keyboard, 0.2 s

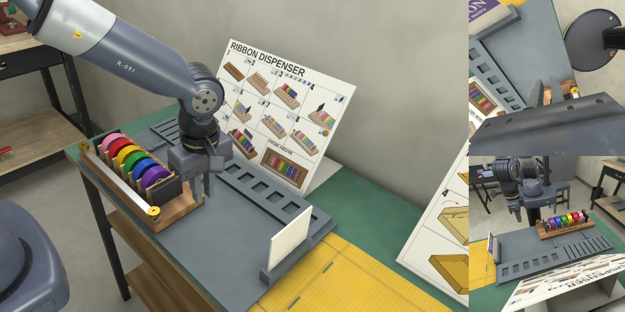R -55 482 500, 0 100 1, -79 0 -62, 16. Base. Camera 637, 1 61 79, 100 -1 0

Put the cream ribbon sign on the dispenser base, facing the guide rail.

> d14 r4 s5 q12
